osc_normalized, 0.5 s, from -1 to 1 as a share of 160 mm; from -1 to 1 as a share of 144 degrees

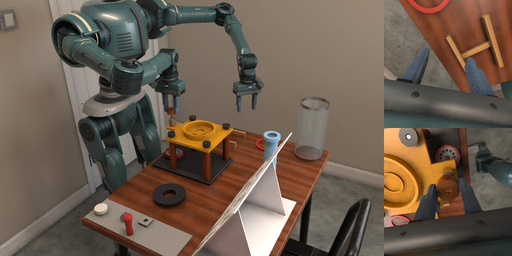R 280 -11 226, -1 0 -100, -100 -4 1, 35. L 469 280 152, 0 1 -100, -66 -75 -1, 58. Base. Camera 1029 -1024 818, -48 74 -47, 85 53 -4

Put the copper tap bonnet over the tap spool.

[0.000, 0.003, -0.219, -0.001, 0.000, -0.014, 0.59, 0.000, 0.000, 0.000, 0.000, 0.000, 0.000, -0.06, 0.000, 0.000, 0.000]
